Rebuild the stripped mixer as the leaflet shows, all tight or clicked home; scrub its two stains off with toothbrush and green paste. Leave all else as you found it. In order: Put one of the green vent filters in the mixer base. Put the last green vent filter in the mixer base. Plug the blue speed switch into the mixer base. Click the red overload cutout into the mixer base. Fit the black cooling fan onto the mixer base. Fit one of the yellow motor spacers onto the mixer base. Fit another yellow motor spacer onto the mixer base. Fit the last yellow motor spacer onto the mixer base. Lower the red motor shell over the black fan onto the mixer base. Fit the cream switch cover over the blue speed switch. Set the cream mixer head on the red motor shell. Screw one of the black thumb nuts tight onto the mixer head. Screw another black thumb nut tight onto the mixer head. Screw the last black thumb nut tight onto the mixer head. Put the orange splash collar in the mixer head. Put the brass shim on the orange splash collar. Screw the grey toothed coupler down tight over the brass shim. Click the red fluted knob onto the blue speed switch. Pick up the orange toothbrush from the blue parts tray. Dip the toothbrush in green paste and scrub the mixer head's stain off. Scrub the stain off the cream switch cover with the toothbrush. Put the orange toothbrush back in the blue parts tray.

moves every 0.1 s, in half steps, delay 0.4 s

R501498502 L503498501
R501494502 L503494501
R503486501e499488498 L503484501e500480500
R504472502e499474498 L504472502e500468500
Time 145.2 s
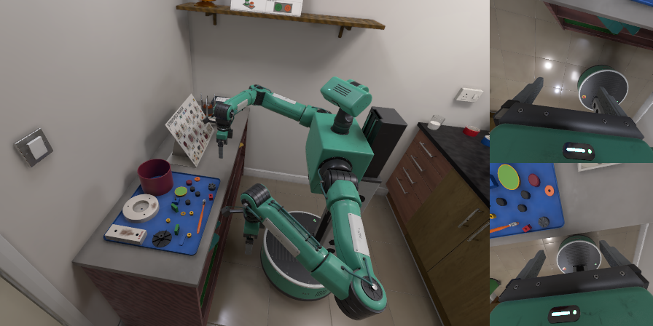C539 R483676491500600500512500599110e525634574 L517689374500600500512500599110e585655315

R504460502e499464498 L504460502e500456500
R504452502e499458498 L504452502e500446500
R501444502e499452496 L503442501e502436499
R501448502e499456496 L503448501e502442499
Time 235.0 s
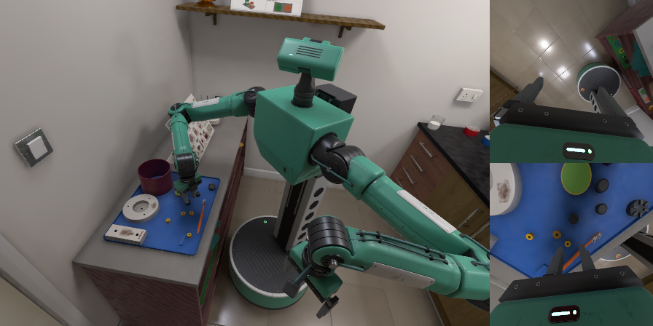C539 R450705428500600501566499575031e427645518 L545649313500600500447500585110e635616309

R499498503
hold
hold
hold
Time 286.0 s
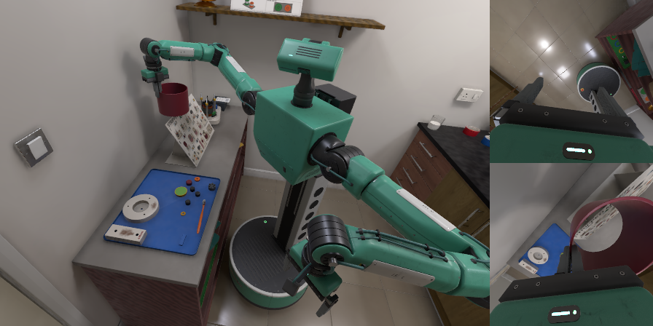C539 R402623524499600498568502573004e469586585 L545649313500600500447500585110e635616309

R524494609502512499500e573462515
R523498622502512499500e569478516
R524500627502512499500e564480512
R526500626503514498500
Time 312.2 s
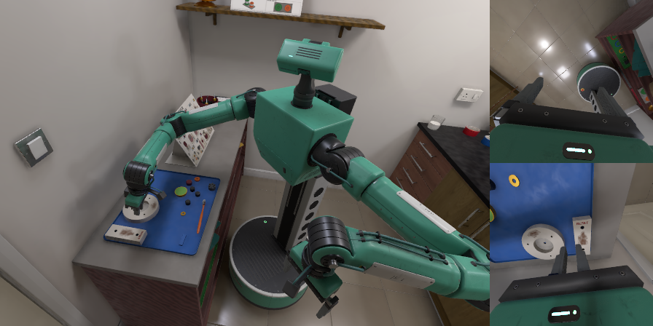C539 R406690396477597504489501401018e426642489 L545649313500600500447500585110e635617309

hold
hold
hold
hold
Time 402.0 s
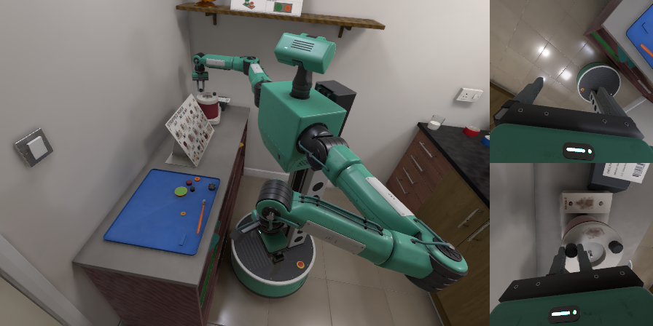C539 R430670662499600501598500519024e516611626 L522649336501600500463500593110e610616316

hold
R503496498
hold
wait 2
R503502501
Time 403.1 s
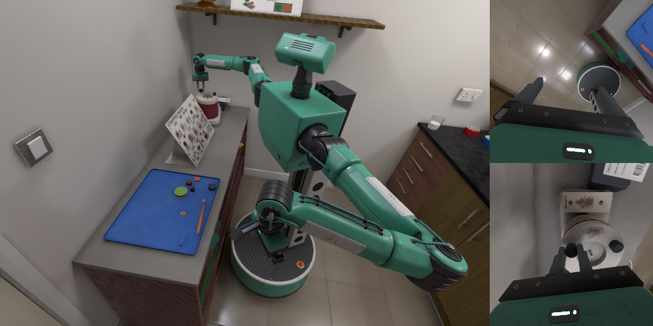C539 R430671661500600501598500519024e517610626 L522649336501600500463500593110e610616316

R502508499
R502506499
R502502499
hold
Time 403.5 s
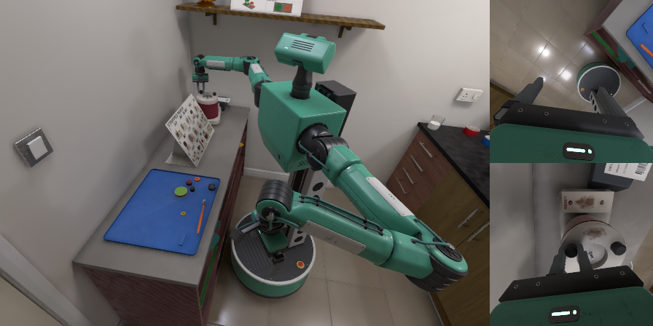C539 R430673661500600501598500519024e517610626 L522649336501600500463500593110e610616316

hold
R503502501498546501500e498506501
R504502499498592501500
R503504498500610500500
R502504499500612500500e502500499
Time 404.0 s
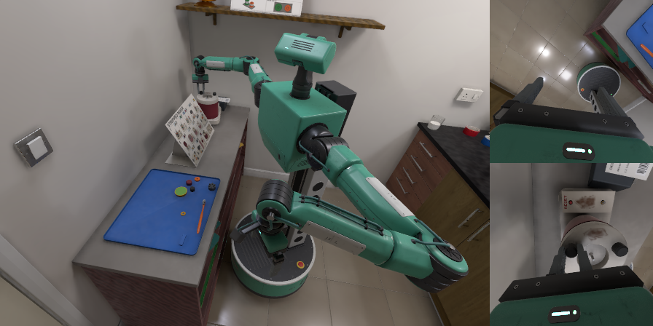C539 R430674661499600501598500519024e516610626 L522649336501600500463500593110e610616316

R502504499500612500500
R502504499500612500500
R502504499500612500500e500502500
R502504499500612500500
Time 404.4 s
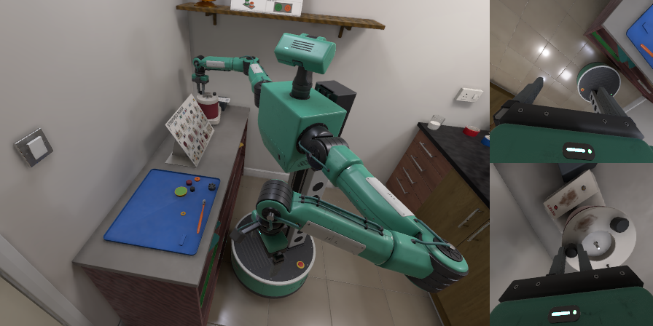C539 R430674661500600500590501456024e516610626 L522649336501600500463500593110e610616316

R502502499501612502500
R502504499501612502500e503500501
R502504499500612500500
R502504499500612500500
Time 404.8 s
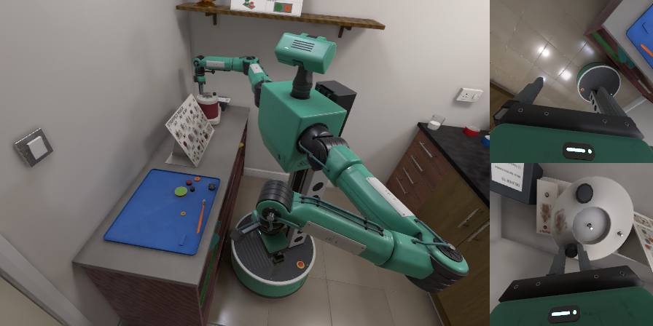C539 R430674661500600500528500404024e516611626 L522649336501600500463500593110e610616316

R502502499500612500500e500500500
R502502499500612500500
R502502499500612500500
R502502499500612500500e500502500
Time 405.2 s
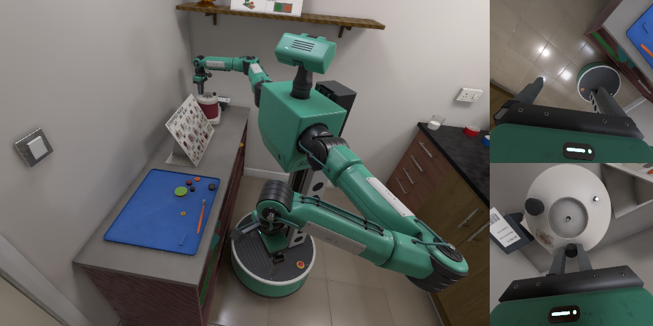C539 R430674661500600500448500415024e516610626 L522649336501600500463500593110e610616316

R502502499500612500500
R500504500500612500500
R500502500500612500500
R500502500500612500500e502502499
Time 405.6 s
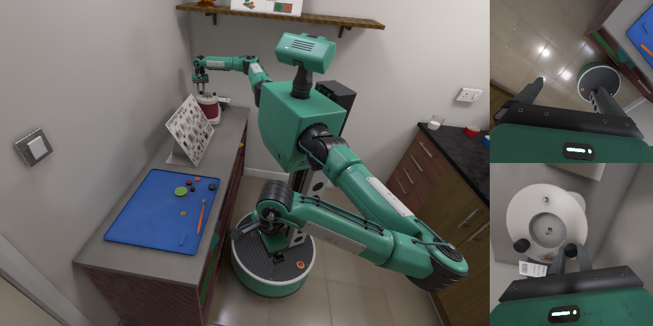C539 R430674661500600500402500482024e516610626 L522649336501600500463500593110e610616316

R502502499500612500500
R503502501500612500500
R503502501500612500500e500500500
R503502501500604500500
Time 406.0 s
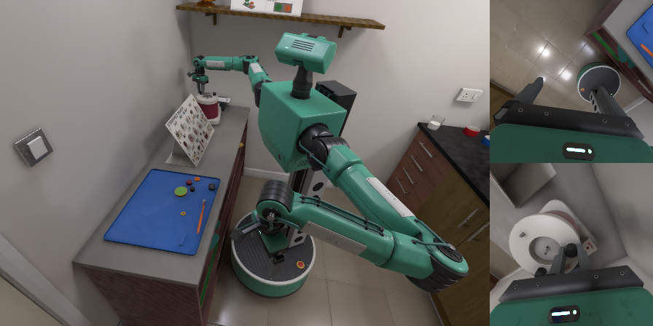C539 R430674661500600500420500560024e516609626 L522649336500600500463500593110e610616316

R502502499500566500500
R502502499500524500500
hold
hold
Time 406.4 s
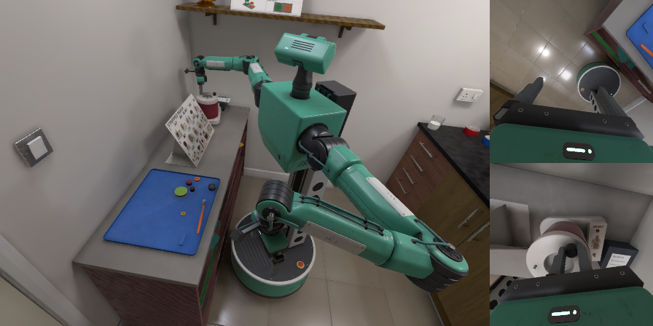C539 R430674661500600500491500600024e516609626 L522649336501600500463500593110e610616316

R503498501
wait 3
R502500499500454500510
R502502499500408500500
R502502499500390500500e500504500
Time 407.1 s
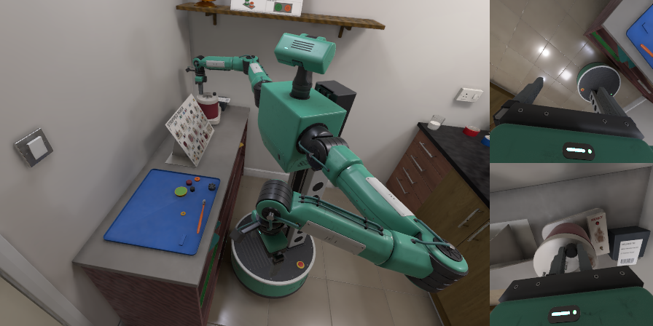C539 R430674661500600500510500600024e516609626 L522649336501600500463500593110e610616316

R503498501500390500500
R503496501500390500500
R502496499500390500500e500506500
R502498499500390500500
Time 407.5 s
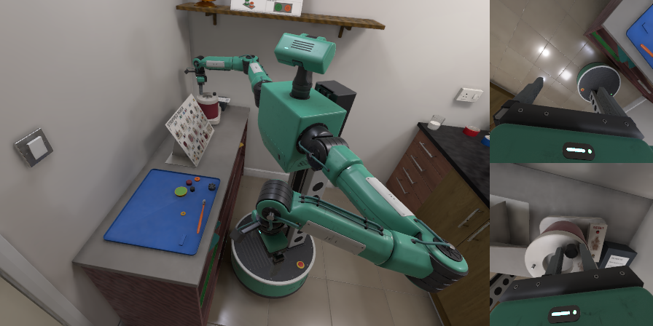C539 R430675661500600500467500594034e516609626 L522649336501600500463500593110e610616316

R502498499500388500500
R503498501500390500500
R502496499500390500500e500504500
R502496499500390500500
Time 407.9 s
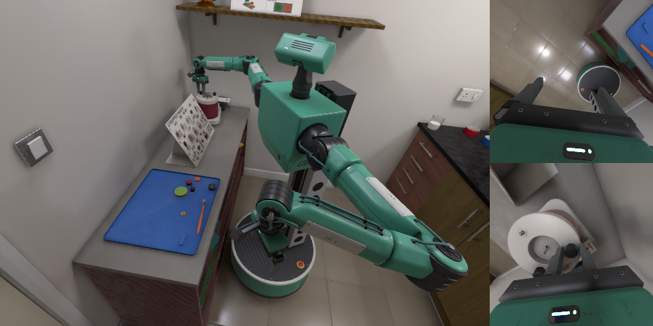C539 R430675661500600500408500539034e516610626 L522649336501600500463500593110e610616316

R502496499500390500500
R504498499500390500500e503500501
R504498499500388500500
R502496499500388500500
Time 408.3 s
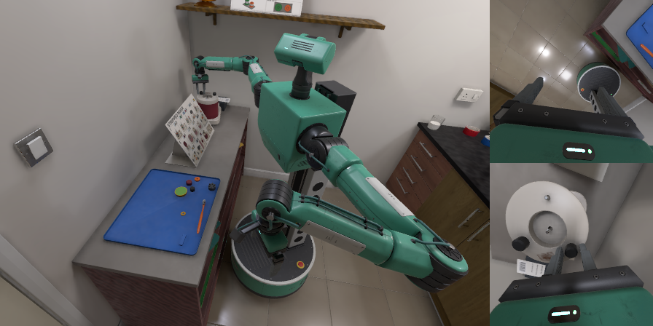C539 R430675661500600500405500468034e516610626 L522649336501600500463500593110e610616316

R502496499500390500500e498506501
R502498499498390501500
R503498501498390501500
R504496499500390500500e498500501
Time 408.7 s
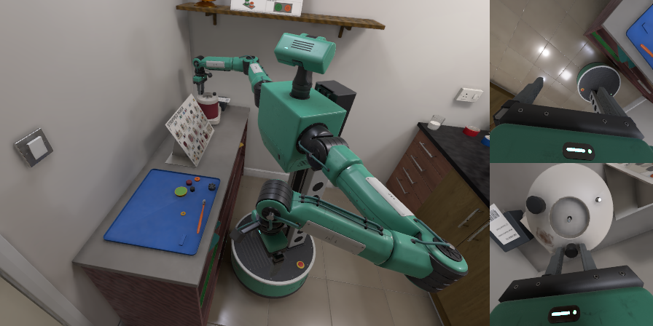C539 R430675661500600501470501405034e516610626 L522649336501600500463500593110e610616316

R503496498500390500500
R502498499500390500500e500506500
R503498501500388500500
R502496499500388500500
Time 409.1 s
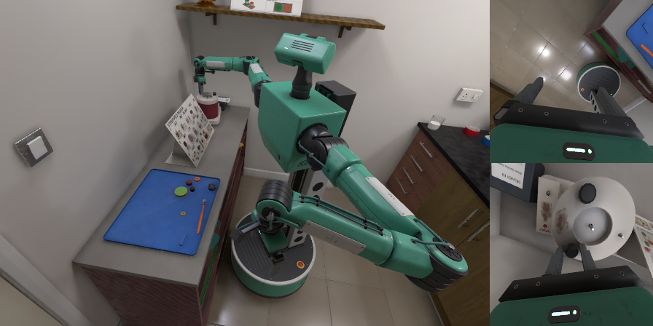C539 R430675661499600500541500409034e516610626 L522649336501600500463500593110e610616316

R502496499500390500500
R502498499500390500500e500506500
R503498501500390500500
R503496501500388500500
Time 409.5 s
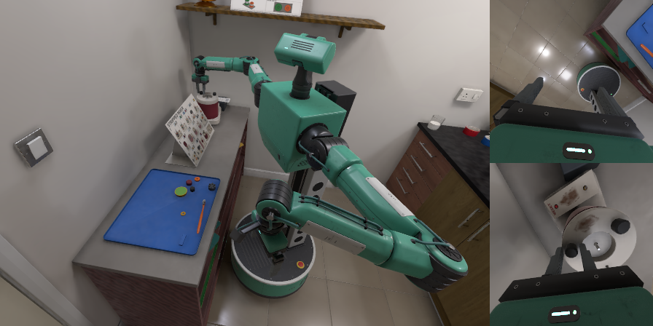C539 R430674661499600500598501479034e516611626 L522649336501600500463500593110e610616316

R502496499502398499500
R502498499500436500500e502502499
R503498498500476500500
hold
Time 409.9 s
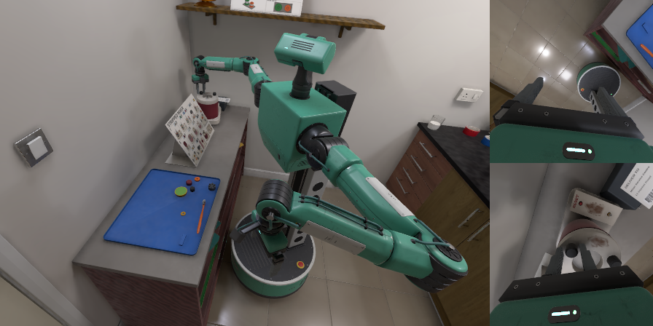C539 R430674661499600500581501558034e516611626 L522649336501600500463500593110e610616316

hold
hold
hold
R503498501500546500467
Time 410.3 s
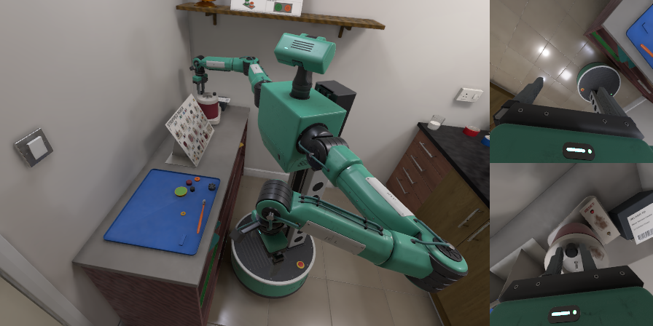C539 R430674661500600500553500585034e516611626 L522649336501600500463500593110e610616316

R503498501500592500500e500504500
R502498499500610500500
R502498499501612502500
R502498499501610502500
R502498499500610500500e502502499
R502498499501610502500
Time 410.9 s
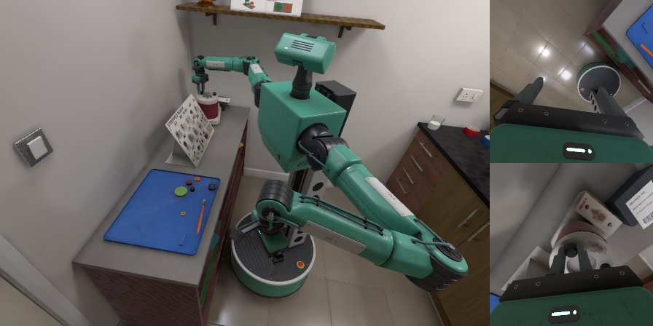C539 R430674661500600500578500563024e516611626 L522649336501600500463500593110e610616316

R502498499501610502500
R503498501501612502500e498500501
R503498501501610502500
R503498501501610502500
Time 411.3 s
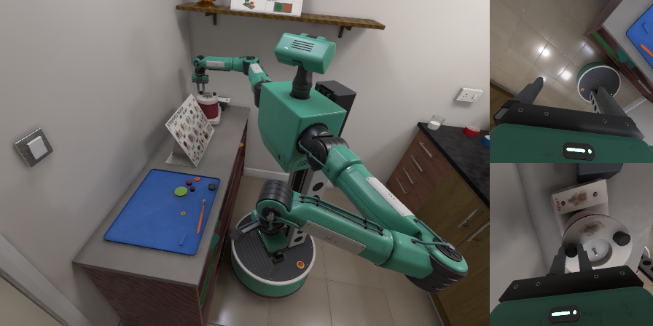C539 R430674661500600500599500484024e516611626 L522649336501600500463500593110e610616316

R502498499501610502500e503502501
R502498499501610502500
R502498499501612502500
R502498499501612502500
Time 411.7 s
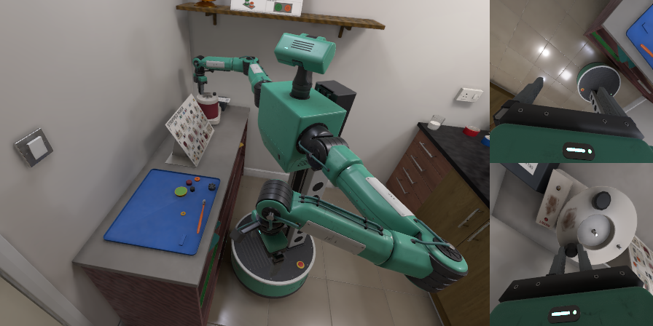C539 R430674661500600500555500416024e516610626 L522649336501600500463500593110e610616316

R502498499503610501500e500498500
R502498499502610499500
R502498499500610500500e502500499
R502498499500610500500
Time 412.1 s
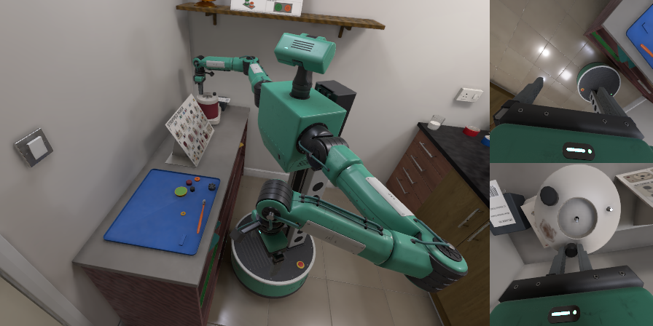C539 R430674661500600500475500403024e516610626 L522649336501600500463500593110e610616316

R502498499500612500500e496502501
R502498499500612500500
R502498499500610500500
R502498499500610500500e502500499
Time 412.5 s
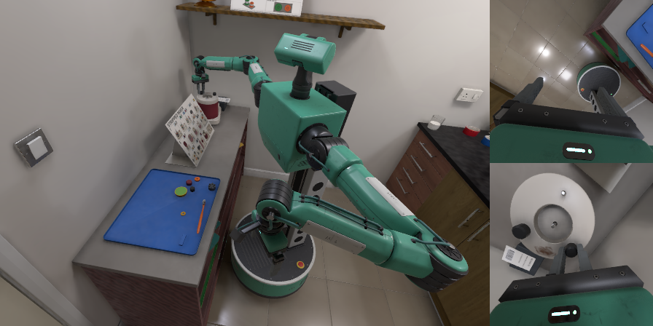C539 R430674661499600500412500453024e516610626 L522649336501600500463500593110e610616316

R502498499500612500500
R502498499500610500500
R502498499500610500500e502500499
R502498499500610500500
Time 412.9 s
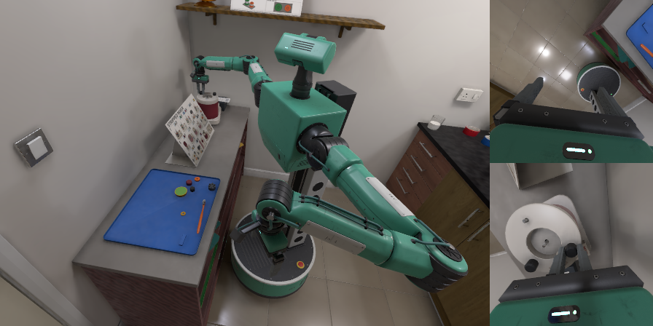C539 R430674661500600500406500534024e516609626 L522649336501600500463500593110e610616316

R502496499500602500500
R502496499500564500500
R502496499500524500500
hold
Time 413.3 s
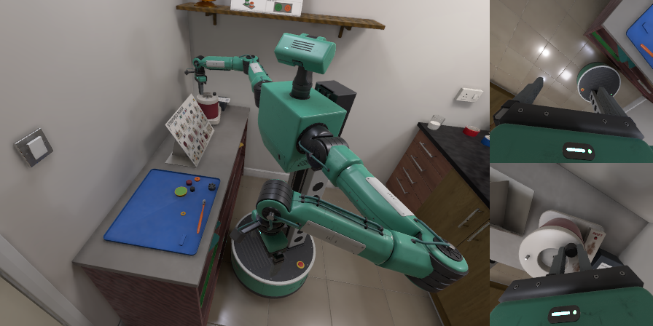C539 R430674661500600500462500592024e516609626 L522649336501600500463500593110e610616316

hold
R502496499501454502510e501506502
R502496499500408500500
R503498501500390500500
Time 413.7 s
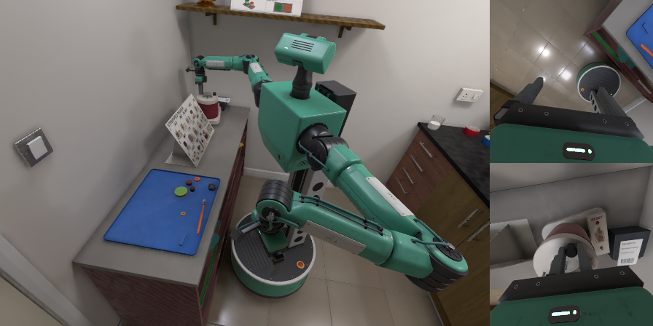C539 R430674661500600500510500599024e516608626 L522649336501600500463500593110e610616316

R503498501500390500500e500504500
R504498499500388500500
R503498501500388500500
R503498501500390500500e500504500
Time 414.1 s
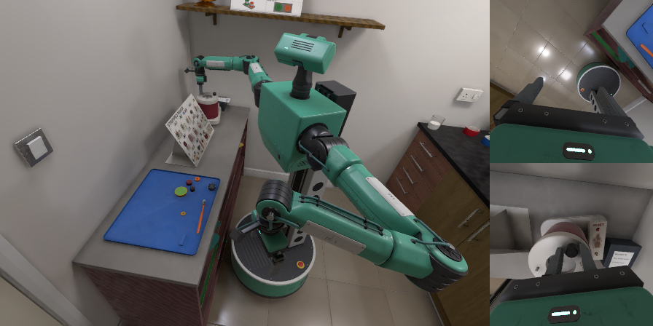C539 R430674661500600500477500597034e516609626 L522649336501600500463500593110e610616316

R502498499500390500500
R502498499500390500500
R503498498500390500500
R502496499501390502500e501504502
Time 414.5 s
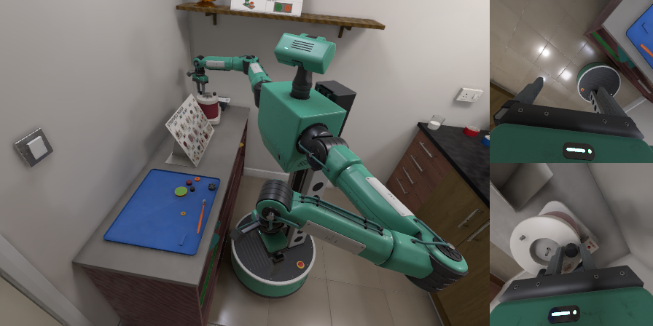C539 R430674661500600500418500557034e516609626 L522649336501600500463500593110e610616316

R503496501501388502500
R503498501500388500500
R502498499500390500500e498508501
R502498499500390500500
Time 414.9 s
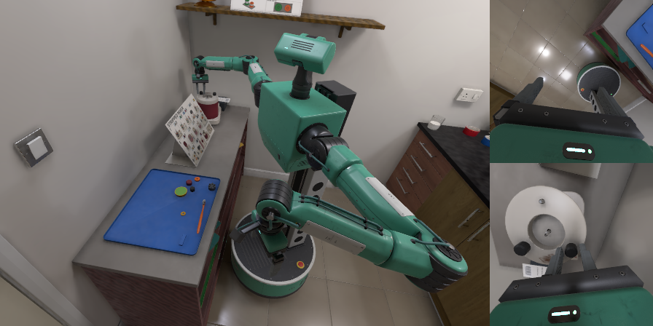C539 R430675661500600500405500469034e516609626 L522649336501600500463500593110e610616316

R503498498500390500500
R504498499500388500500
R503496501500388500500e500502500
R502496499500390500500
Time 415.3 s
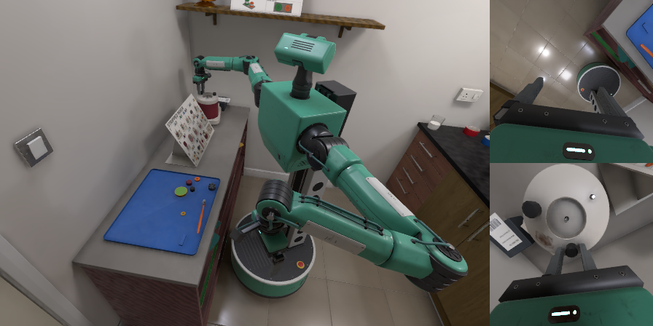C539 R430674661500600500460500408034e516610626 L522649336501600500463500593110e610616316

R502498499500390500500
R503498501500390500500e500504500
R503498501500390500500
R502498499500388500500
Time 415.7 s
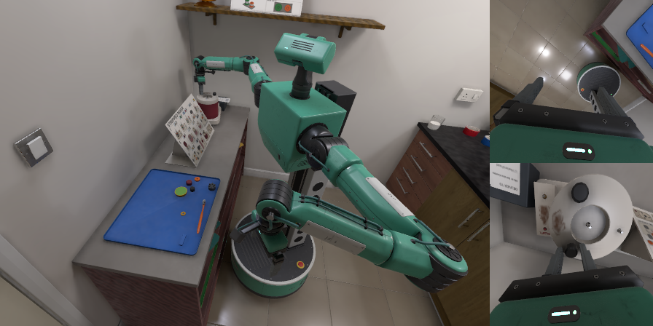C539 R430674661499600500541501409034e516610626 L522649336501600500463500593110e610616316

R502498499500390500500e500504500
R502498499500390500500
R502496499502390499500
R504496499502388499500e498504501
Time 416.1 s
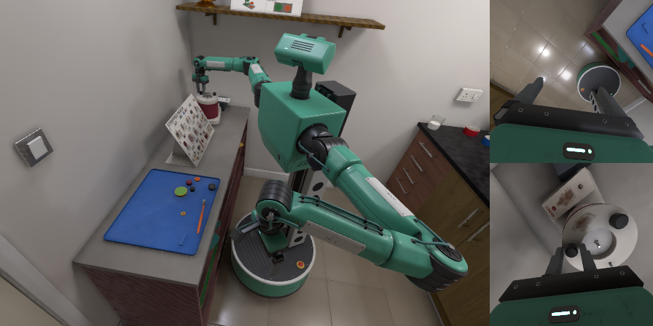C539 R430674661499600500595501468034e517611626 L522649336501600500463500593110e610616316

R503498498500396500500
R503498501500436500500
R503498501500478500500
hold
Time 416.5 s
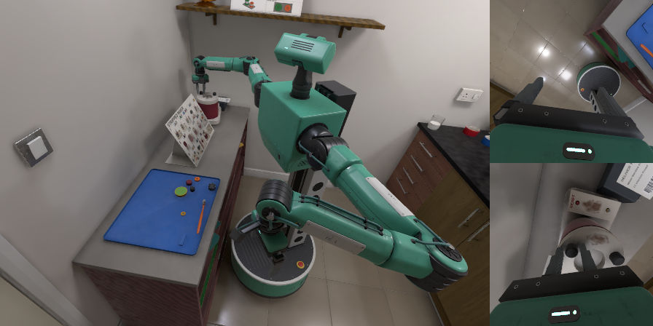C539 R430674661499600500587500549034e516611626 L522649336501600500463500593110e610616316

hold
R502498499500546500467
R502498499500592500500
R502496499500610500500e496502501
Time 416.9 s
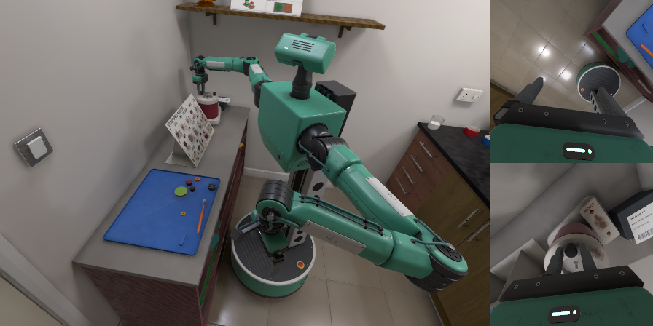C539 R430674661499600500553500585034e517611626 L522649336501600500463500593110e610616316

R502496499500610500500
R502496499500610500500
R502496499500612500500e502500499
R502496499500612500500
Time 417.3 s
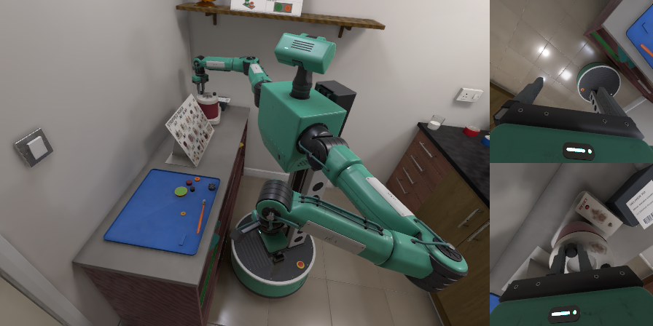C539 R430674661499600500578500562024e516610626 L522649336501600500463500593110e610616316

R502496499500610500500
R502496499500610500500e502498499
R502496499500610500500
R502496499500612500500
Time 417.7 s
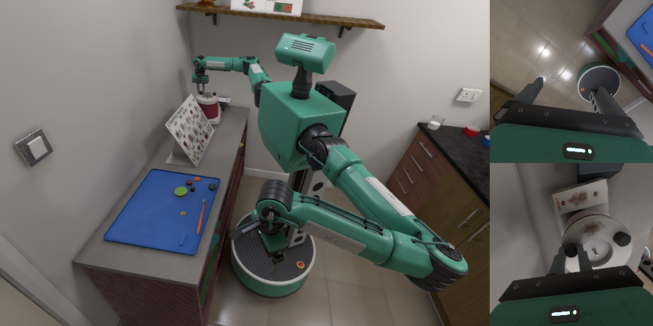C539 R430675661500600500599500484024e516611626 L522649336501600500463500593110e610616316

R502496499501610502500e503502501
R502496499501610502500
R502496499500610500500
R502496499500612500500e502500499
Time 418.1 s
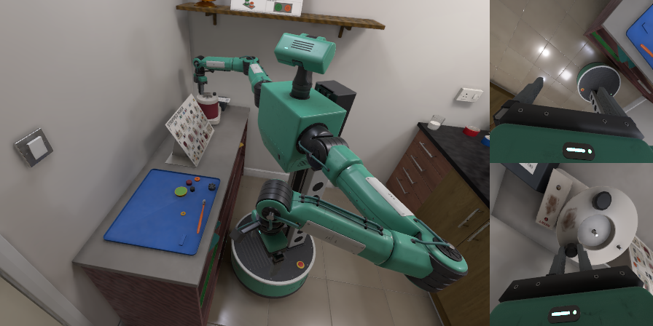C539 R430675661500600500555500416024e516610626 L522649336501600500463500593110e610616316

R502496499500612500500
R502496499500610500500
R502496499502610499500e497500499
R502496499502610499500
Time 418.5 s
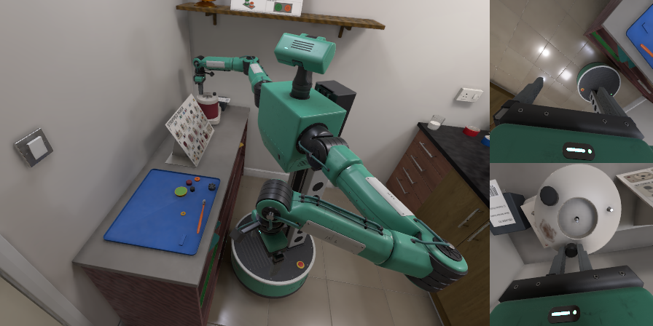C539 R430675661500600500475500403024e516610626 L522649336501600500463500593110e610616316

R502496499500610500500
R502496499500612500500e502500499
R502496499502612499500
R502496499500610500500
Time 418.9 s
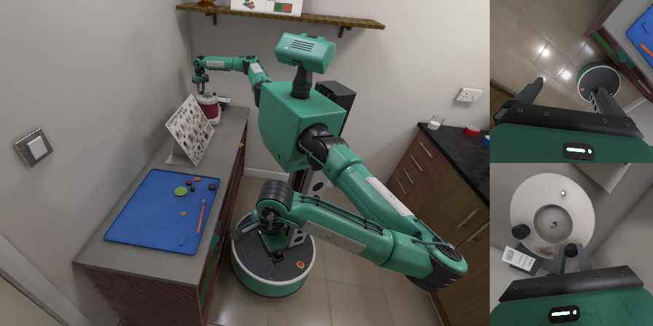C539 R430675661500600500412500453024e516610626 L522649336501600500463500593110e610616316

R502496499500610500500e496502501
R502496499500612500500
R502496499500610500500
R502496499500610500500
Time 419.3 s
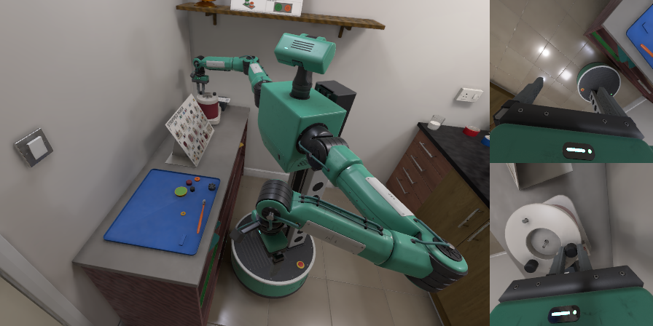C539 R430675661500600500406500534024e516610626 L522649336501600500463500593110e610616316

R502496499500604500500e502500499
R502496499500566500500
hold
hold
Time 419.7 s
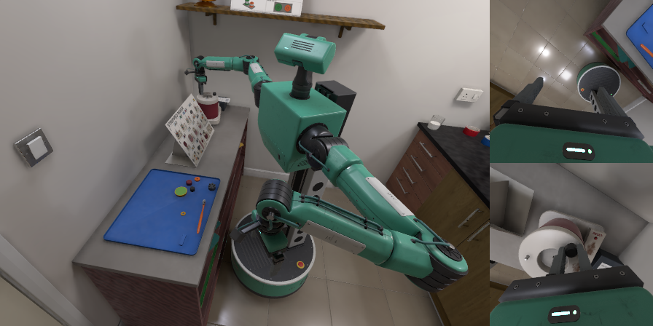C539 R430675661500600500462500592024e516609626 L522649336501600500463500593110e610616316

hold
R502496499501454502510
R502496499501408502500
R503498501502390499500e500504500
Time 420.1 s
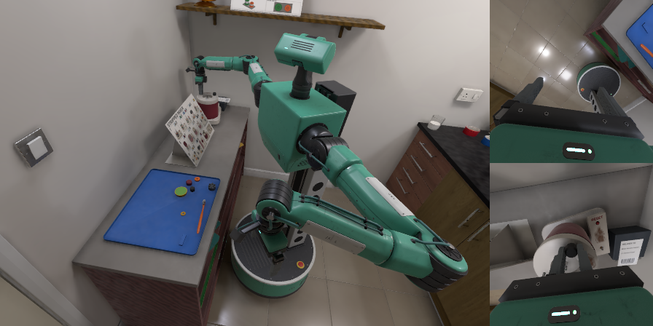C539 R430675661500600500510500599024e516609626 L522649336501600500463500593110e610616316

R503498501502390499500
R503498501500390500500
R504498499500390500500e503504501
R504496499500390500500
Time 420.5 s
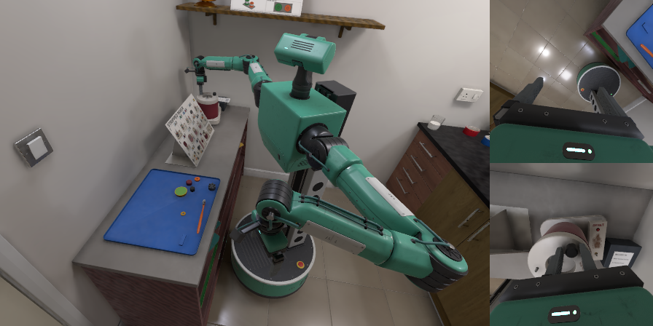C539 R429675661499600500487500599034e516608626 L522649336501600500463500593110e610616316

R502496499500388500500
R502498499500390500500e500504500
R502498499500390500500
R502498499500390500500
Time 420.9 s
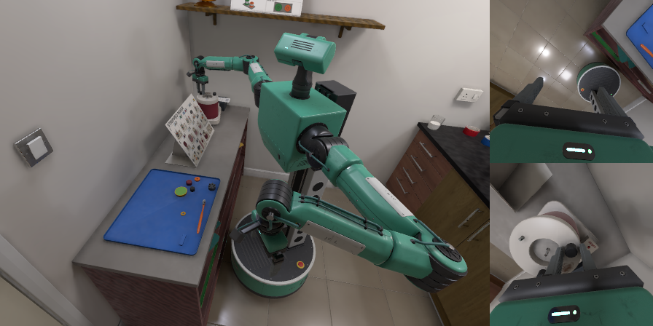C539 R430675661500600500413500549034e516609626 L522649336501600500463500593110e610616316

R503498501500390500500
R503498501500388500500e500504500
R502496499500390500500
R502498499500390500500
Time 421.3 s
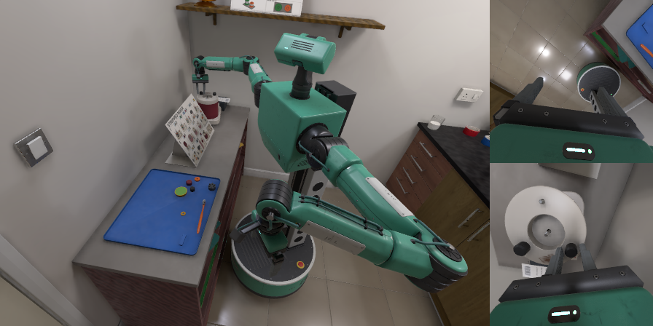C539 R430675661500600500405500468034e516610626 L522649336501600500463500593110e610616316

R503498498500390500500e503504501
R502498499500390500500
R503498501500388500500
R503498501500390500500e500502500
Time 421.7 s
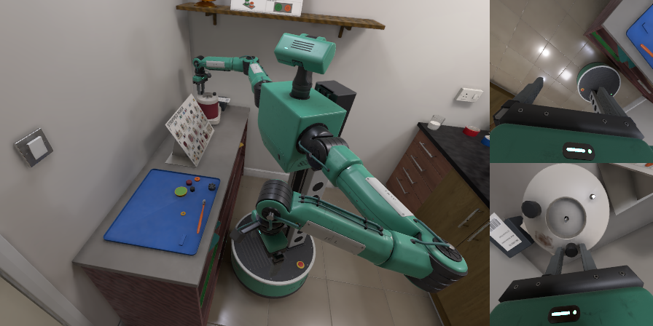C539 R430675661500600500460500408034e516610626 L522649336501600500463500593110e610616316

R503496498500390500500
R502496499500390500500
R503498501500390500500e500502500
R503498501500388500500
